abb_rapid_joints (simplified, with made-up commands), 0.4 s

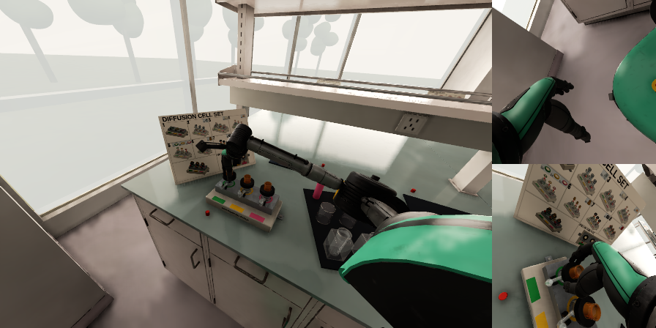R joints 59 52 -49 101 40 -82 54, 582 -276 961, 1 0 -100, 95 -30 0, 43, tips 15 16 124, 24 73 125, 6 76 125, -10 43 56, -22 42 51. L joints -25 9 0 60 3 -1 -4, 131 312 419, -13 16 -98, -99 7 14, 96, tips 15 12 123, 21 -106 124, 4 -106 125, -13 -107 122, -28 -104 102. Torso joints 267. Base. Head -32 28. Camera 122 -48 1341, 70 -47 -54, -53 -85 5
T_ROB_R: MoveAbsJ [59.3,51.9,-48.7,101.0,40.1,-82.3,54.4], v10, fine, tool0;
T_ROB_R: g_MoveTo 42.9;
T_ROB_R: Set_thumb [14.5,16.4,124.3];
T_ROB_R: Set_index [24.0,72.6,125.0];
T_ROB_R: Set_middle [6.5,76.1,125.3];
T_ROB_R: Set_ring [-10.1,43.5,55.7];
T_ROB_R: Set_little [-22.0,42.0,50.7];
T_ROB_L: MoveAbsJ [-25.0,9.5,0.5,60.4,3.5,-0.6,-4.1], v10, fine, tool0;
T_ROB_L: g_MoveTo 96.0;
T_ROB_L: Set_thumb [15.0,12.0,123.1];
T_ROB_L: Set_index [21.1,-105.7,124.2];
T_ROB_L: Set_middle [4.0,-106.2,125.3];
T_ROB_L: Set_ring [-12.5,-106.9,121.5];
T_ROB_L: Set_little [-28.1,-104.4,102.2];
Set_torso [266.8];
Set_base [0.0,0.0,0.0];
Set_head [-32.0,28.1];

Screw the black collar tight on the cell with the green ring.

T_ROB_R: MoveAbsJ [58.2,54.6,-47.4,100.8,46.4,-75.5,42.6], v30, fine, tool0;
T_ROB_R: g_MoveTo 30.2;
T_ROB_R: Set_thumb [14.6,15.4,124.3];
T_ROB_R: Set_index [23.9,73.7,125.0];
T_ROB_R: Set_middle [7.2,76.1,125.3];
T_ROB_R: Set_ring [-10.3,43.7,55.5];
T_ROB_R: Set_little [-21.7,42.0,50.7];
T_ROB_L: MoveAbsJ [-25.1,9.4,0.5,60.5,3.4,-0.6,-4.1], v10, fine, tool0;
